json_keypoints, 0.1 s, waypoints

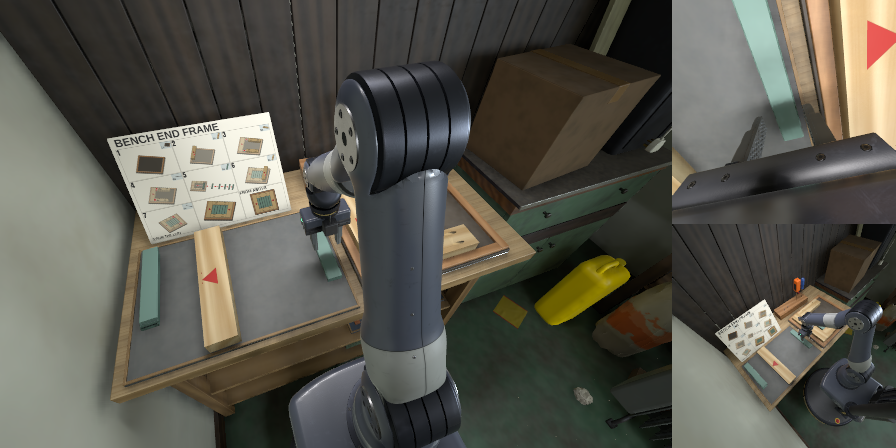R 454 -10 86, 0 0 -100, 0 -100 0, 50. Base. Head -20 49. Camera 14 127 680, 62 -23 -75, -35 -94 0
{"arm": {"points": [454.3, -9.6, 206.4, 454.2, 25.1, 86.2, 453.9, -45.2, 86.5]}, "base": [0.0, 0.0, 0.000], "head": [-0.354, 0.850]}

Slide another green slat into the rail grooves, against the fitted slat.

{"arm": {"points": [454.4, -8.6, 195.9, 454.6, 27.0, 76.1, 454.4, -43.2, 75.8]}, "base": [0.0, 0.4, 0.001], "head": [-0.339, 0.832]}
